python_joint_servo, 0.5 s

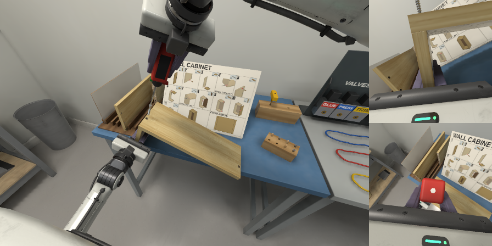R joints 109 -3 -77 75 -92 70 -120, 490 214 345, 37 53 -76, 47 -81 -34, 42. L joints -17 12 6 113 0 -6 -10, 538 326 72, 100 4 1, 4 -92 -39, 16. Torso joints 395. Base. Camera 149 27 502, 70 24 -68, 33 -94 0
right.servo_j([1.907, -0.052, -1.350, 1.313, -1.607, 1.214, -2.096])
right.gripper.move(0.042)
left.servo_j([-0.298, 0.212, 0.103, 1.967, -0.004, -0.105, -0.167])
left.gripper.move(0.016)
torso.move(0.395)
base.move(0.000, 0.000, 0.000)

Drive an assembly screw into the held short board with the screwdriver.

right.servo_j([1.905, -0.050, -1.350, 1.313, -1.607, 1.213, -2.098])
right.gripper.move(0.032)
left.servo_j([-0.298, 0.213, 0.103, 1.965, 0.002, -0.108, -0.161])
left.gripper.move(0.000)
